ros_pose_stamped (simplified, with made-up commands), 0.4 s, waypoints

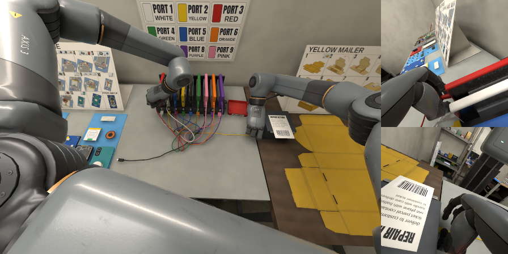R 511 -155 22, -4 -19 -98, -100 -2 4, 8, tips 17 29 107, 25 64 109, 6 44 75, -13 40 66. L 490 293 89, 15 7 -99, 40 -91 -1, 12, tips 17 -33 123, 25 -62 125, 6 -60 124, -13 -41 65. Base. Head 18 58. Camera 116 21 577, 51 17 -84, 31 -95 0
right_pose: {position: {x: 0.5105, y: -0.1550, z: 0.0222}, orientation: {x: 0.711, y: -0.697, z: 0.053, w: 0.082}}
right_gripper: {position: 0.0081}
right_thumb: {thumb_x: 0.0168, thumb_y: 0.0290, thumb_z: 0.1074}
right_index: {index_x: 0.0255, index_y: 0.0636, index_z: 0.1090}
right_middle: {middle_x: 0.0056, middle_y: 0.0437, middle_z: 0.0751}
right_ring: {ring_x: -0.0131, ring_y: 0.0400, ring_z: 0.0664}
left_pose: {position: {x: 0.4896, y: 0.2932, z: 0.0889}, orientation: {x: -0.975, y: -0.206, z: -0.084, w: 0.021}}
left_gripper: {position: 0.0121}
left_thumb: {thumb_x: 0.0172, thumb_y: -0.0326, thumb_z: 0.1232}
left_index: {index_x: 0.0249, index_y: -0.0623, index_z: 0.1247}
left_middle: {middle_x: 0.0056, middle_y: -0.0601, middle_z: 0.1240}
left_ring: {ring_x: -0.0132, ring_y: -0.0406, ring_z: 0.0650}
base: {forward: 0.0000, left: 0.0000, turn_left: 0.000}
head: {pan: 0.318, tilt: 1.005}

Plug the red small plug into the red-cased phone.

right_pose: {position: {x: 0.5106, y: -0.1549, z: 0.0220}, orientation: {x: 0.711, y: -0.697, z: 0.053, w: 0.083}}
right_thumb: {thumb_x: 0.0168, thumb_y: 0.0292, thumb_z: 0.1074}
right_index: {index_x: 0.0259, index_y: 0.0636, index_z: 0.1090}
right_middle: {middle_x: 0.0056, middle_y: 0.0437, middle_z: 0.0750}
right_ring: {ring_x: -0.0133, ring_y: 0.0401, ring_z: 0.0657}
left_pose: {position: {x: 0.4899, y: 0.2942, z: 0.0895}, orientation: {x: -0.975, y: -0.206, z: -0.084, w: 0.021}}
left_gripper: {position: 0.0146}
left_thumb: {thumb_x: 0.0167, thumb_y: -0.0314, thumb_z: 0.1237}
left_index: {index_x: 0.0249, index_y: -0.0616, index_z: 0.1245}
left_middle: {middle_x: 0.0056, middle_y: -0.0634, middle_z: 0.1247}
left_ring: {ring_x: -0.0132, ring_y: -0.0403, ring_z: 0.0663}
head: {pan: 0.319, tilt: 1.005}
